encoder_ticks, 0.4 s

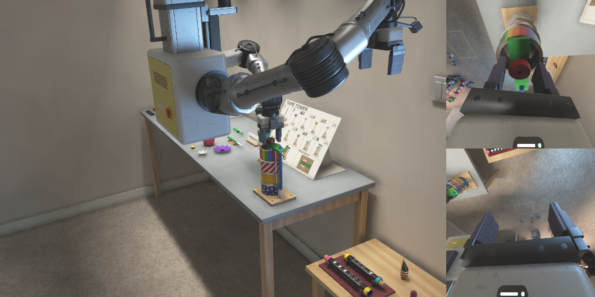R joints 162 71 -136 103 114 -110 27, 387 -473 607, 0 0 -100, 0 -100 0, 94. L joints 95 18 -115 125 80 -68 5, 341 30 252, 0 0 -100, 97 -22 0, 51. Torso joints 495. Base. Camera -429 -1286 834, 36 85 -37, 91 -41 -7
3895,2861,501,3215,3346,802,2350,94,3125,2257,741,3473,2957,1270,2103,51,495,0,0,2048

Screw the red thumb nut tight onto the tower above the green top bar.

3895,2861,501,3215,3346,802,2350,94,3150,2261,764,3487,2992,1257,2095,90,496,0,0,2048
